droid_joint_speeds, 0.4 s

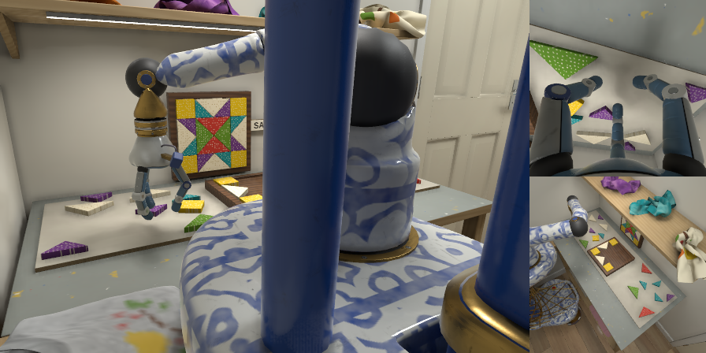R joints 34 78 80 113 -83 77 2, 459 145 65, 0 -1 -100, 26 97 -1, 50, tips 0 -34 146, 29 16 147, -28 16 146. Torso joints 544. Base. Camera -238 275 339, 84 -45 -29, -47 -88 2

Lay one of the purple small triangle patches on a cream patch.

[-0.74, 0.12, 0.03, -0.45, -0.01, 0.11, -0.79, 0.65, 0.000, 0.000, 0.000, 0.000, 0.000, 0.000, 0.000, 0.000, 0.000, 0.000, 0.000, 0.000, 0.000]
